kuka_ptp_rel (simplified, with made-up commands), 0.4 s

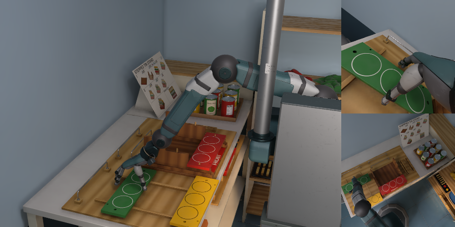R joints -102 67 82 -6 14, -98 645 50, -15 0 -99, -1 100 0, 96, tips 15 -12 123, 21 106 124, 4 106 125. Torso joints 805. Base. Camera -1334 57 969, 86 30 -41, 33 -94 1

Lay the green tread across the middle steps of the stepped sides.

PTP_REL {A1 0.01, A2 2.45, A3 -1.78, A4 -0.67, A5 0.00}
GRIP(95.7)
